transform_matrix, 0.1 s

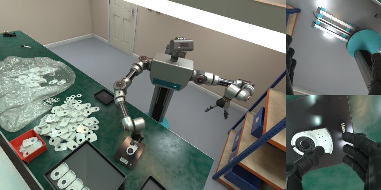R 666 -117 821, -3 1 -100, -92 39 4, 30, tips 0 -24 145, 23 23 147, 0 24 147, -23 23 146. L 344 427 1039, 0 0 -100, 0 -100 0, 126, tips 0 76 145, 23 -74 147, 0 -74 147, -23 -74 147. Base. Camera 1261 -48 1833, -74 -10 -66, -25 96 14
right matrix: -0.394 -0.919 -0.035 0.666 -0.919 0.394 0.011 -0.117 0.003 0.036 -0.999 0.821; gripper: 0.030; thumb: 0.000 -0.024 0.145; index: 0.023 0.023 0.147; middle: 0.000 0.024 0.147; ring: -0.023 0.023 0.146
left matrix: 1.000 0.000 0.000 0.344 0.000 -1.000 -0.001 0.427 0.000 0.001 -1.000 1.039; gripper: 0.126; thumb: 0.000 0.076 0.145; index: 0.023 -0.074 0.147; middle: 0.000 -0.074 0.147; ring: -0.023 -0.074 0.147
base: 0.000 0.000 0.000

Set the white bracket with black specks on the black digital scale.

right matrix: -0.394 -0.918 -0.038 0.649 -0.919 0.394 0.012 -0.126 0.004 0.039 -0.999 0.853; gripper: 0.045; thumb: 0.000 -0.033 0.145; index: 0.023 0.030 0.147; middle: 0.000 0.031 0.147; ring: -0.023 0.030 0.146
left matrix: 1.000 0.000 0.000 0.344 0.000 -1.000 0.000 0.427 0.000 0.000 -1.000 1.040
